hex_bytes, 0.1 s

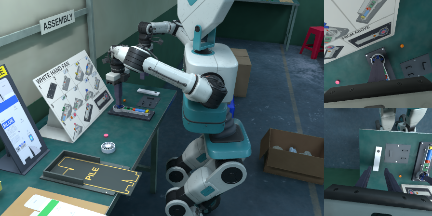R -72 646 1593, 0 100 0, -35 0 -94, 48. L -188 703 1368, -1 100 0, 49 0 87, 0. Base. Camera 755, 2 47 88, 100 -4 0

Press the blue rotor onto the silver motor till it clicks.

8008008008008008009F17FF80280B800800800FFF800800800
